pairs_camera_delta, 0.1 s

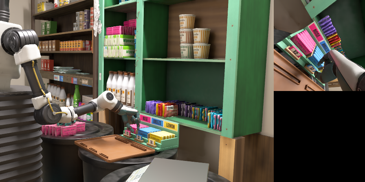R -10 199 1588, 36 93 -6, 78 -27 57, 11, tips 15 29 124, 16 65 125, 6 44 68, -10 41 60, -22 40 56. Base. Camera 1087, 2 -99 -11

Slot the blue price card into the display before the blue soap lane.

position x=-24 y=-26 z=-22 rotation rx=+0.0 ry=+0.0 rz=+0.1 grip=+17 thumb thumb_x=+0 thumb_y=-12 thumb_z=+0 index index_x=+0 index_y=+11 index_z=+0 middle middle_x=+0 middle_y=+0 middle_z=+2 ring ring_x=+0 ring_y=+0 ring_z=+1 little little_x=+1 little_y=+0 little_z=+3 | base forward=+0 left=+0 turn_left=+0.0
